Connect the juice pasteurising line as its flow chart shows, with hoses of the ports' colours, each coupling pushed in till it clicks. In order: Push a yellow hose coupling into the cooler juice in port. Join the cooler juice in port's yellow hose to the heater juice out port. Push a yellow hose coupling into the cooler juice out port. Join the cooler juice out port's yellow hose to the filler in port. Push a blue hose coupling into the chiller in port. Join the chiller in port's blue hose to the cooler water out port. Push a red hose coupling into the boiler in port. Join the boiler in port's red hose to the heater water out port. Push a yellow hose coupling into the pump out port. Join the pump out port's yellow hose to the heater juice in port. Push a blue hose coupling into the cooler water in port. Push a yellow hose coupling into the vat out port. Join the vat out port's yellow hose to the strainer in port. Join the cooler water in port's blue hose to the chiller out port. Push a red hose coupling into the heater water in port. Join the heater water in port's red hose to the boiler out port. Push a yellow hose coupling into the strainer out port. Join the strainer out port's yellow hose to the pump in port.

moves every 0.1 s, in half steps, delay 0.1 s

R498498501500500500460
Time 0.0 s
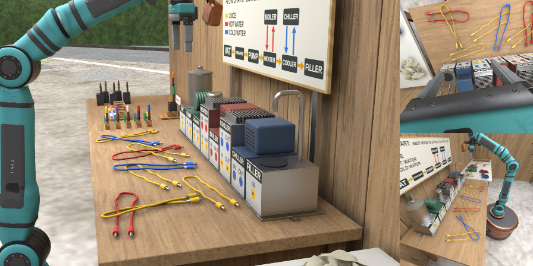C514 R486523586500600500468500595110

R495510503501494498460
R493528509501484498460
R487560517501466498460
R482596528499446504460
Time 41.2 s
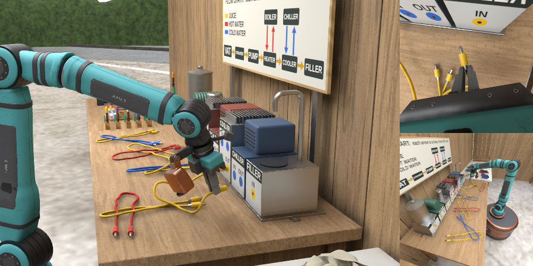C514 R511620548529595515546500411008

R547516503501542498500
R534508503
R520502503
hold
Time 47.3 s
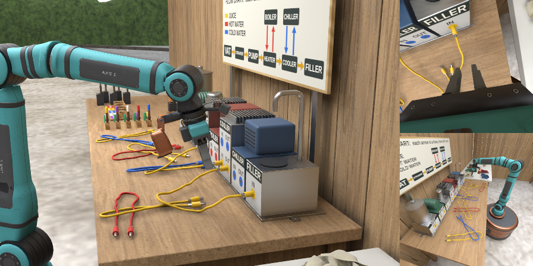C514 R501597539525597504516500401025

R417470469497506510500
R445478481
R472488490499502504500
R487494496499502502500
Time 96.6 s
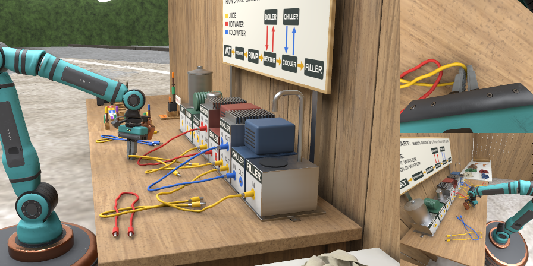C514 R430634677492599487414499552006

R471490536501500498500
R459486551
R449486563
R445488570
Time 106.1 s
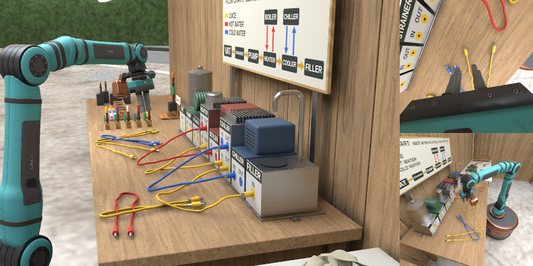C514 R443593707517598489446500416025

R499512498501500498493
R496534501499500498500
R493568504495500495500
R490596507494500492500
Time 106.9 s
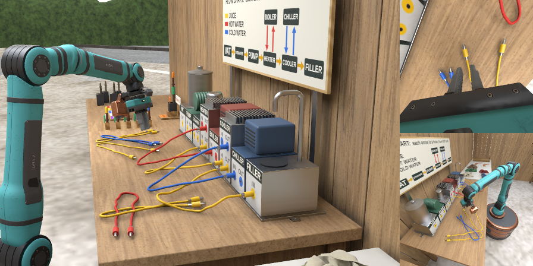C514 R441616709524596485446500416018

R494542500
R496518499499500498500
R499504498
hold
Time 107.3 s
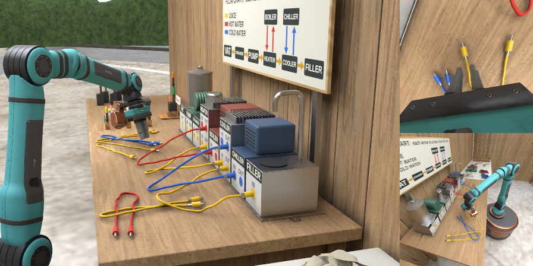C514 R441622710526595483446500416018

hold
hold
R506516493
R511534489
R516550486
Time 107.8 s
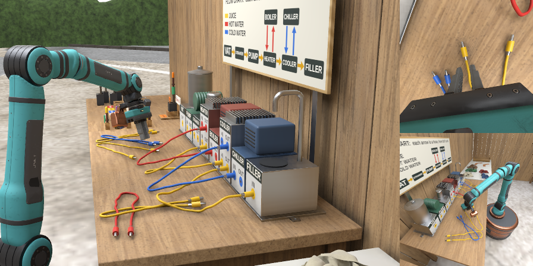C514 R441623709526595483446500416018

R519552485
R516546486501498498500
R511536489
R506522493
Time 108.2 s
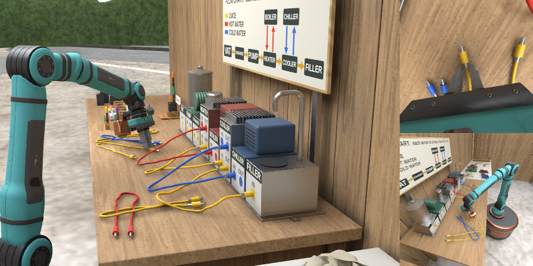C514 R444633707526595484446500416018

R501510496500500500500
hold
hold
hold
R499496498500500500482
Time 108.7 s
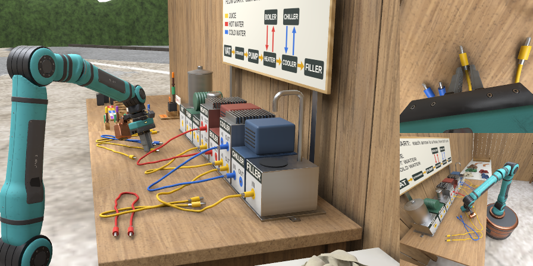C514 R445634707526595483446500416018

hold
hold
hold
hold
hold
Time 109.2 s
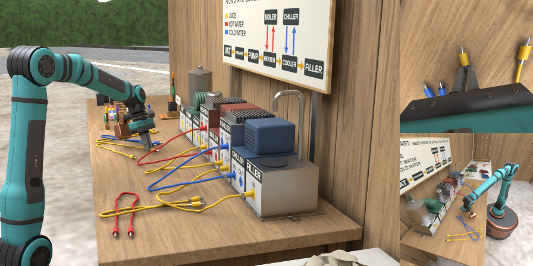C514 R445634707526595483446500416008

R499486498
R500472500500498500500
R506446508500492500500
R514424518500484500500
R531412538502468501500
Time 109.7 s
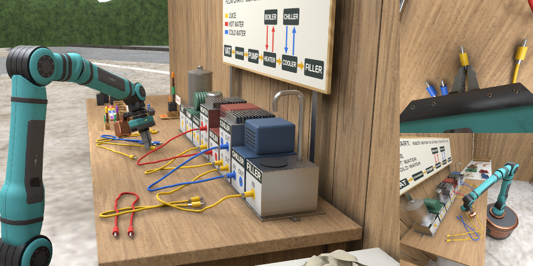C514 R445629708526595484448500414008

R546412557501450502500
R561434577501434504500
R572460591501422504500
R577492596501418504500
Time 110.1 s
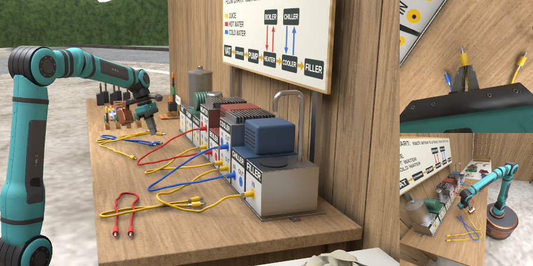C514 R453617718528596492475499403008

R577516594501420502500
R572532578501434502500
R564536559502450501500
R549528539502470501500
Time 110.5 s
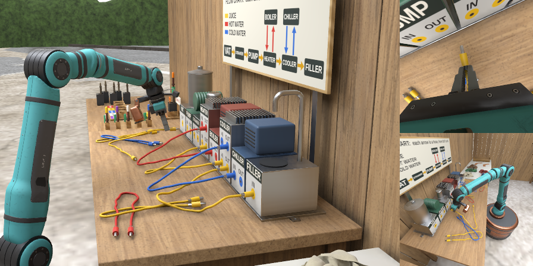C514 R465619733526596504517499401008

R536516520
R519506507
hold
hold
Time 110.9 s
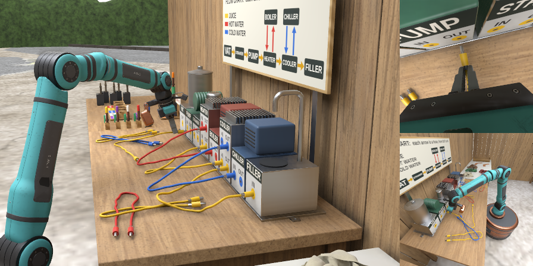C514 R471623736525596507526500403008

hold
R506498500500498500500
R514498502500496500500
R520498503
R520498503
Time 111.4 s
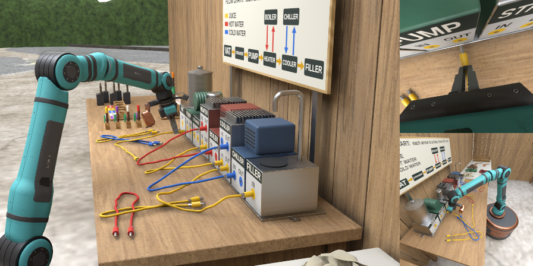C514 R473623737525596507527500404008

R518496503
R516494502
hold
hold
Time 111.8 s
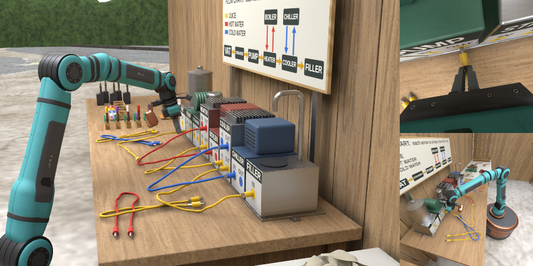C514 R475623737525597507527500404008

hold
R512496501
R520496503
R526496505
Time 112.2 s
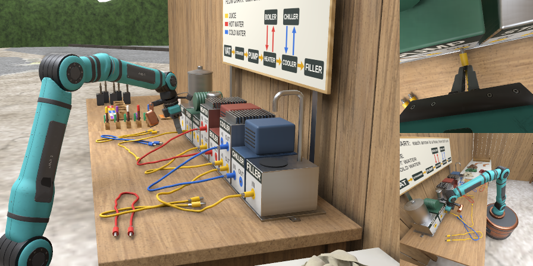C514 R476623738524597507527500404007

R526496505501498496500
R528498506502498494500
R529498506
R527498508
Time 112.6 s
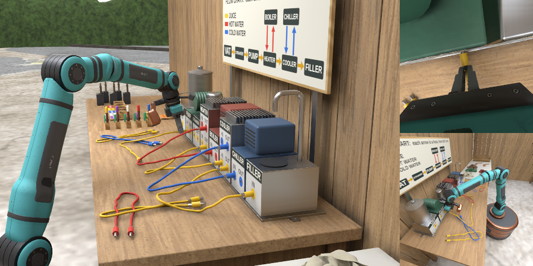C514 R478623738523597506527500404007

R519498505
R513498504
R508498502
R500498500504500495500
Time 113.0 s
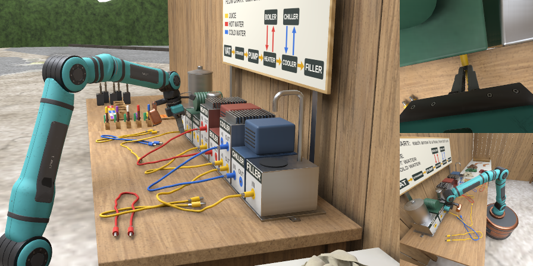C514 R478623738523597506527499404007

R495498496
R495498496
hold
hold
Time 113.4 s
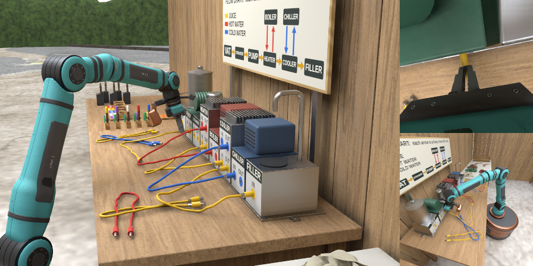C514 R478623738525597507527500404008

R497496497
hold
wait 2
R497496497500500500517
hold
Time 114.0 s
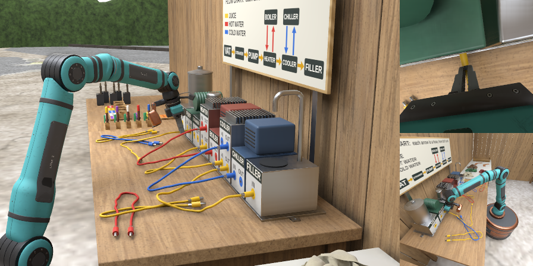C514 R478623738525596507527500404008

hold
hold
R498496499
R496490499
R490480497
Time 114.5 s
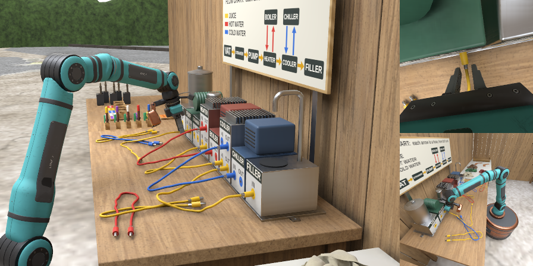C514 R478623738525597507527500404025

R484462491500502500500
R478446483500508500500
R461440460501526498500
R444446432501550496500
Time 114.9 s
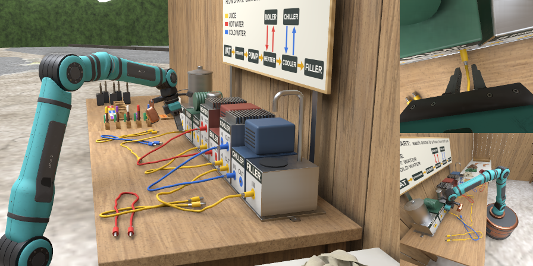C514 R475617737525597507525500403025

R426460400500574494500
R411472380500594492500
R403484365498606491500
R400492360496612491500
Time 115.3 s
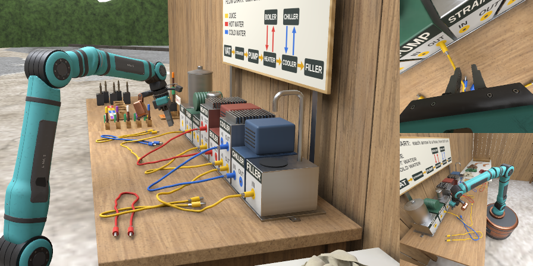C514 R463611722529596495483500401025

R399504357494614492500
R400516360493612494500
R405534365493606496500
R412550378493598496500
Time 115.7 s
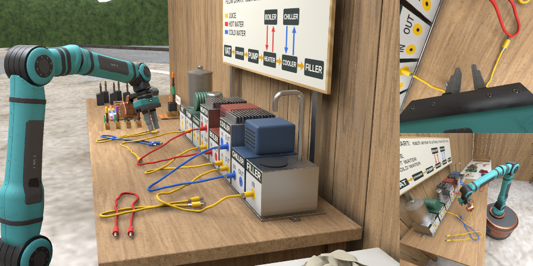C514 R447612699524594476428500430025

R430556402492578498500
R449552430494556498500
R470534458498532499500
hold
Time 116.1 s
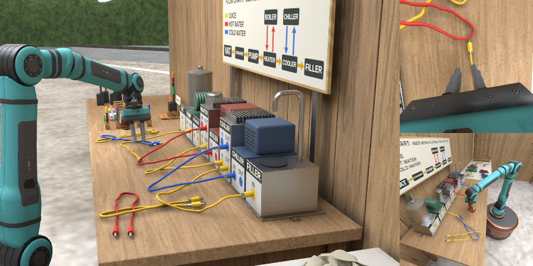C514 R437620685514593465407500464025

R492504492499506502500
R497500497
hold
hold
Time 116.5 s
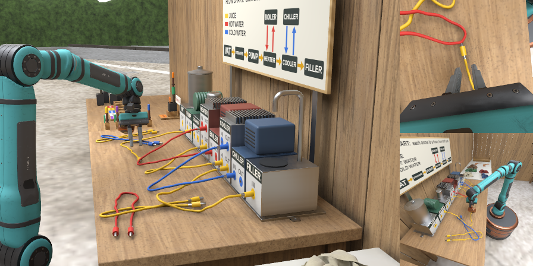C514 R435622683511593464405500470025

hold
R504514487499500498493
R508530477
R511544470499498498500
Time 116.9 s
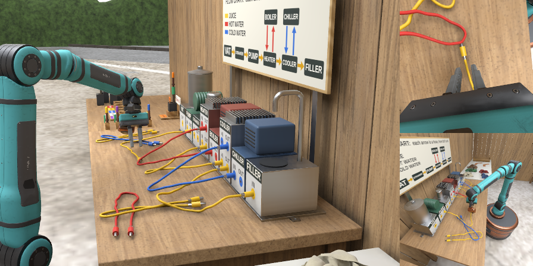C514 R436625681511592463405500470018

R511550470498498499500
R509544475
R505536481
R503520488
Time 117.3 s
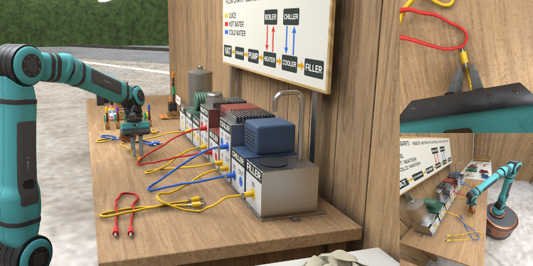C514 R437632677512592462405500470018

R500510492
R499502496
hold
hold
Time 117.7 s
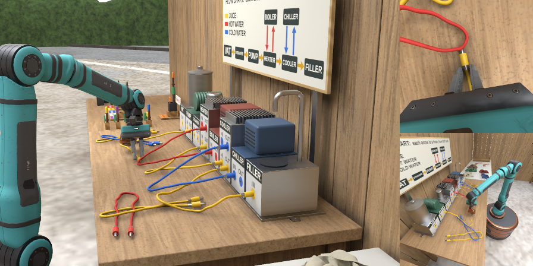C514 R438634677512592462405500469018

R499498498501500498482
hold
hold
R499496498500500500500
hold
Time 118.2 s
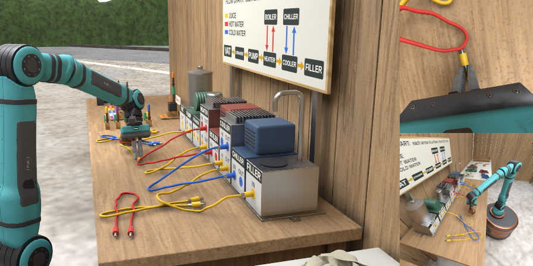C514 R437634676512592462405500469008

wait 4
R498496506
R495490511
R491480525
R489468532500498500500
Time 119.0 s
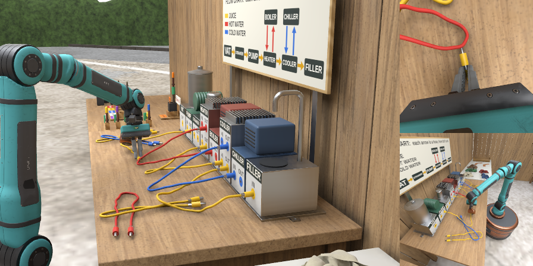C514 R437633678512592462405500470008

R492444535499490504500
R502422530498478508500
R517406519497458512500
R533400509493440517500
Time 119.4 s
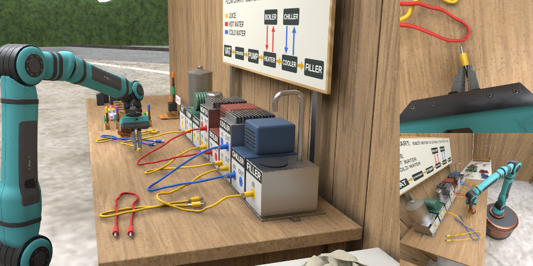C514 R437622684513592463409497459008

R549406503490424520500
R558418500485414523500
R567434498481410522500
R573448500478406519500
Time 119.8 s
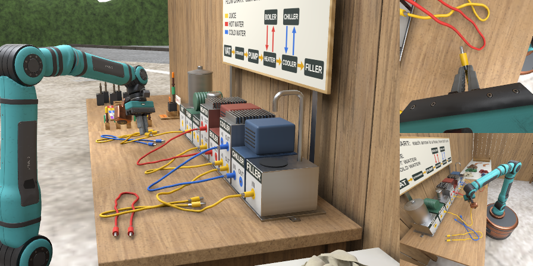C514 R445610684518592464432485428008

R581466500475406516500
R590482498474406511500
R598506498473412507500
R606528499476418506500
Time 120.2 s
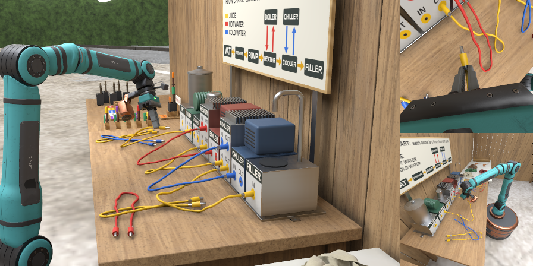C514 R460605685530588464485468407008

R606554500479432502500
R599574501484446500500
R585578501488462499500
R570572503494476498500
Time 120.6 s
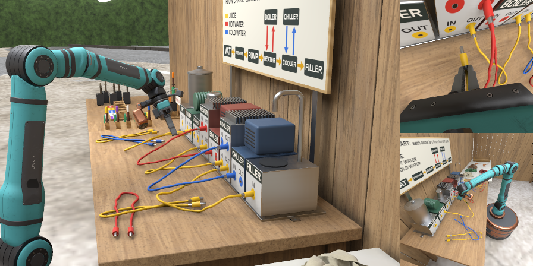C514 R477615685541585467517458411008

R551550504
R534530503
R518512503
R508502500500500500500
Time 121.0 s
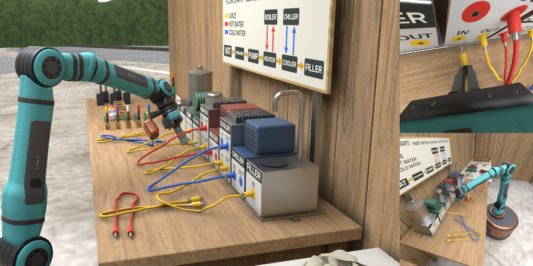C514 R484622686543585469521457412008

hold
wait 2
R499498498
hold
R502500499501498498500
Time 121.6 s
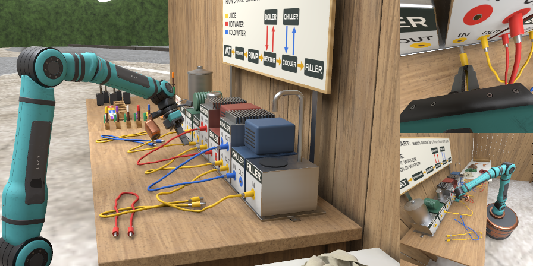C514 R484623686543585468521457412008

R508500500500498492500
R514502502501498490500
R518502503503498490500
R520500502
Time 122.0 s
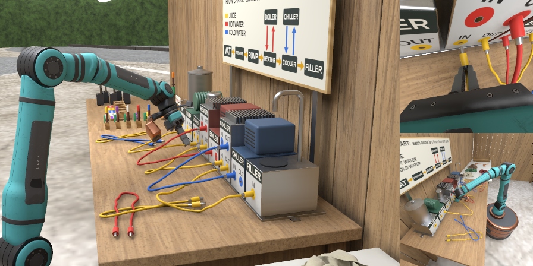C514 R486623687547583469520456412008

R518498501
R514496502
hold
hold
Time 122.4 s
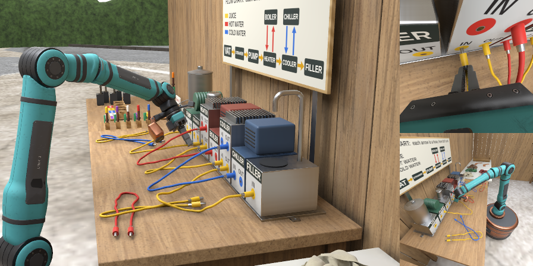C514 R489623687547583470519457412008

hold
R512498501
R520498503501498498500
R526498505
R529498506501498496500
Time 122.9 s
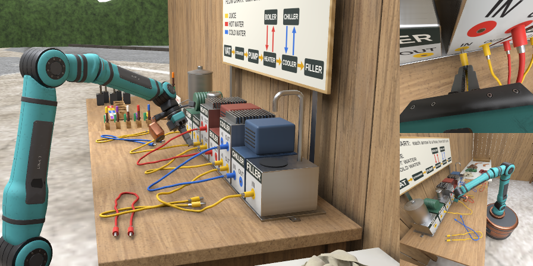C514 R489623687547583469519456412008

R531498507502496494500
R534500505502496492500
hold
hold
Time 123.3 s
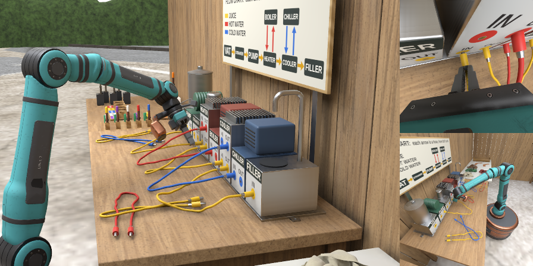C514 R491622688546583469519456412008

R516504502
R508504500502498494500
R501504498501498496500
R495504495
